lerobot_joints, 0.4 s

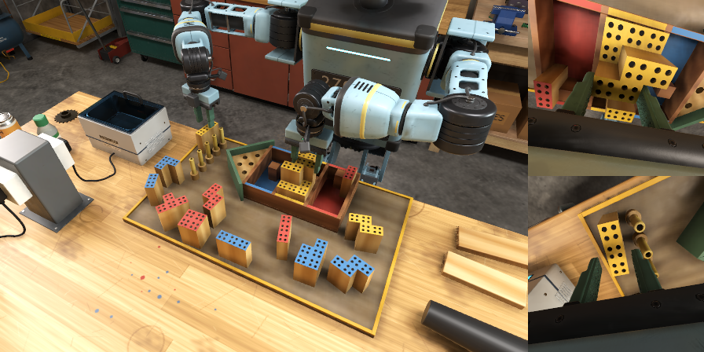R joints 112 95 -101 134 -93 87 -132, 287 -415 123, 0 1 -100, 16 99 1, 41. L joints 110 9 -95 105 95 -84 -84, 359 -36 145, -1 -1 -100, 1 -100 1, 54. Torso joints 488. Base. Camera 1028 187 800, -63 -33 -71, -45 89 -2
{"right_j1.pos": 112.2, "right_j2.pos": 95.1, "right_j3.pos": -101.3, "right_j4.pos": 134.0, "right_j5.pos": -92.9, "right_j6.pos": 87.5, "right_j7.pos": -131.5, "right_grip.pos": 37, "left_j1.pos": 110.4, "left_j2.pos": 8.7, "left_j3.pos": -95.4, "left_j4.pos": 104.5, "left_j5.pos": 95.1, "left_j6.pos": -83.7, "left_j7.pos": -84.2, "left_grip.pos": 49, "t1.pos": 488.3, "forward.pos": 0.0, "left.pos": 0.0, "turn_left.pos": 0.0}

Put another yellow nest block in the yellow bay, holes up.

{"right_j1.pos": 111.7, "right_j2.pos": 95.2, "right_j3.pos": -101.7, "right_j4.pos": 134.1, "right_j5.pos": -93.4, "right_j6.pos": 86.8, "right_j7.pos": -131.5, "right_grip.pos": 37, "left_j1.pos": 109.8, "left_j2.pos": 8.7, "left_j3.pos": -95.9, "left_j4.pos": 104.6, "left_j5.pos": 94.3, "left_j6.pos": -83.2, "left_j7.pos": -84.1, "left_grip.pos": 39, "t1.pos": 488.3, "forward.pos": -0.1, "left.pos": -0.1, "turn_left.pos": 0.0}
